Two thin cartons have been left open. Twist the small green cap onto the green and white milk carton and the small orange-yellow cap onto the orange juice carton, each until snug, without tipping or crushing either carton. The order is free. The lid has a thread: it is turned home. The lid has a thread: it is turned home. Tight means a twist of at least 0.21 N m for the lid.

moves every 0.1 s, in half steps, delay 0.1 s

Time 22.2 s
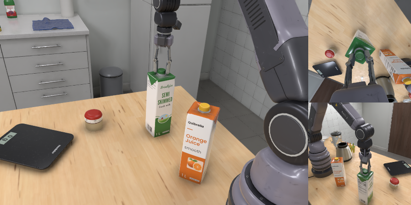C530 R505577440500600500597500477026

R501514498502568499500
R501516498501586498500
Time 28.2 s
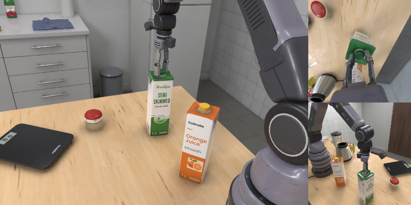C530 R504579440499600501565500576026

R503520495498502499500
hold
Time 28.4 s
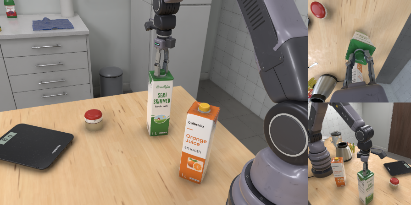C530 R504579440499600501565499576026

hold
R501520498
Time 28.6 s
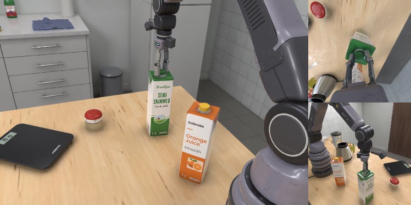C530 R504579440499600501565499576026

hold
R501520498498504499500
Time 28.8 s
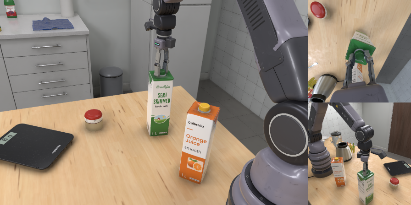C530 R504579440500600501565500576026

R501520498498506499500
hold
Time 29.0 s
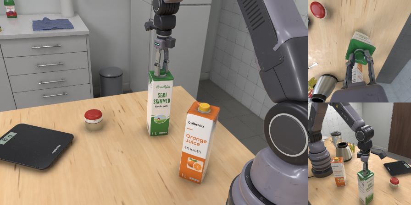C530 R504579440500600501566500575026

hold
hold
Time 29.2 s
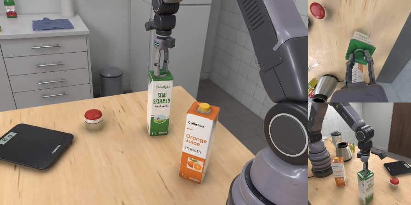C530 R504579440500600501567500574026

R503518497498502501500
R503518497498504501500
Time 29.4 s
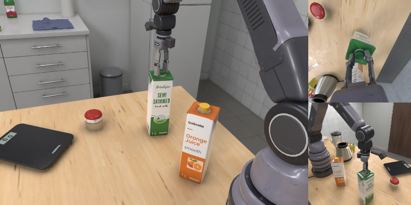C530 R504579440500600501567500574026

R503518497498506499500
hold
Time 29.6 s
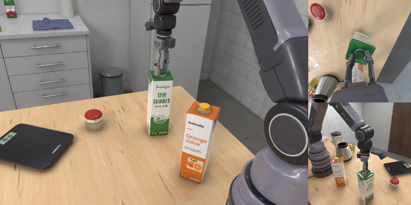C530 R504579440499600501568500574026

hold
R501520498
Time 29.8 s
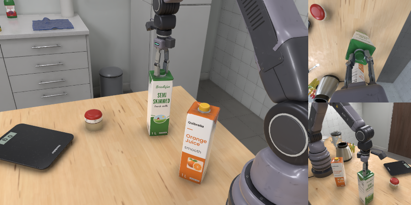C530 R504579440500600501569500573025

R501522496
R501522496500506500500
R501522496498508499500
hold
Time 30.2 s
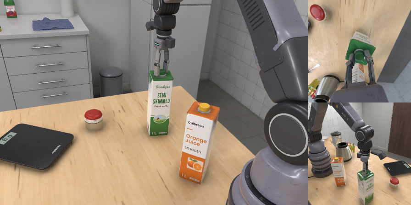C530 R504579440499600501570500572026

hold
R503520497498504501500
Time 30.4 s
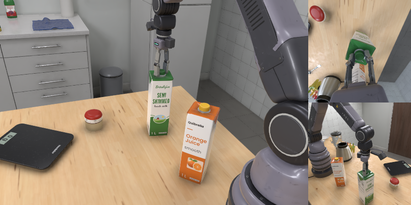C530 R504579440500600501571500571026

hold
hold
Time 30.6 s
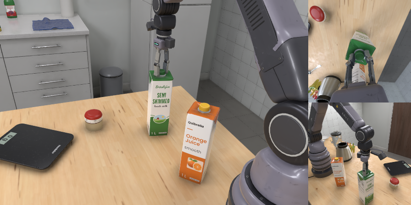C530 R504579440499600501571500570025

R503520497498502499500
hold
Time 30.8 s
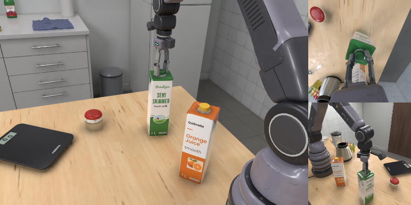C530 R504579440499600501572500570025

hold
hold
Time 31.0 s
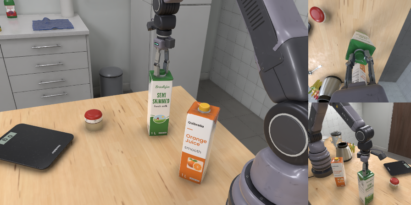C530 R504579440499600501572500570025

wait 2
R501510498
R500500500498502499519
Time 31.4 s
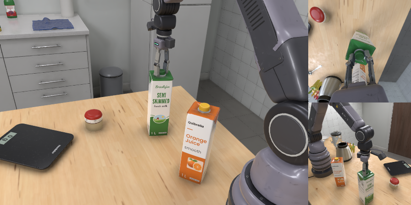C530 R504579440499600501572500570025

R500498500
R500496500499500498540
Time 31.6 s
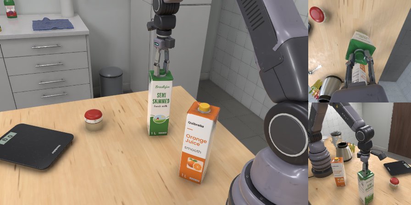C530 R504579440500600500572500569027

R500486500499500498540
R500470500500500500540
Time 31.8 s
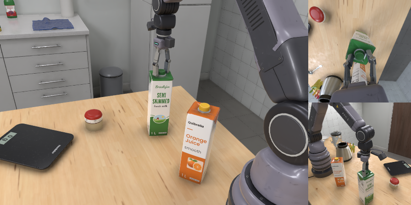C530 R504579440500600500572500569040

R500446500500500500540
R500426500500500500535
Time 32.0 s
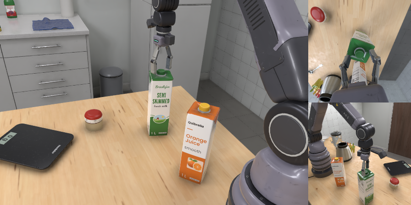C530 R504576440500600500572500569057

R500424500
R501434502
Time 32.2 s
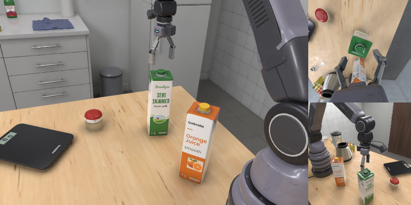C530 R504568440500600500572500569075

R501454502
R500472500
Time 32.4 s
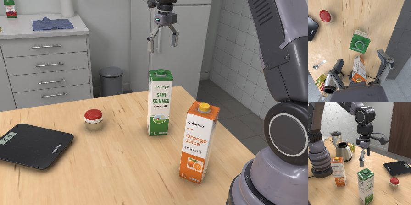C530 R504560441500600500572500569091

hold
R500498500
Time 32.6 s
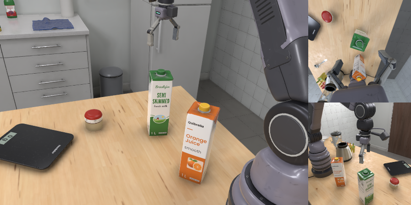C530 R505557441500600500572500569092

hold
hold
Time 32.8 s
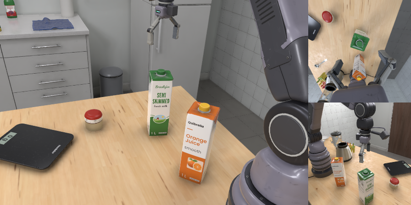C530 R504556441500600500572500569092

hold
hold
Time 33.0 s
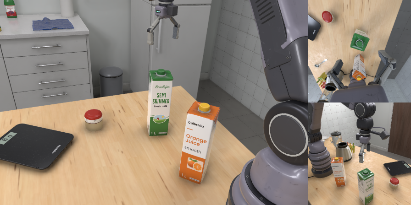C530 R505556441500600500572500569092

hold
hold
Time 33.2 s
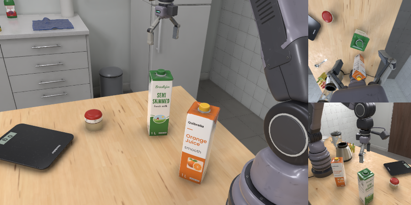C530 R505556441500600500572500569092

hold
hold
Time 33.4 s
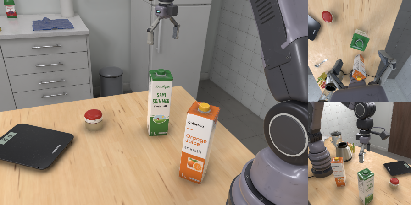C530 R505557441500600500572500569092

done
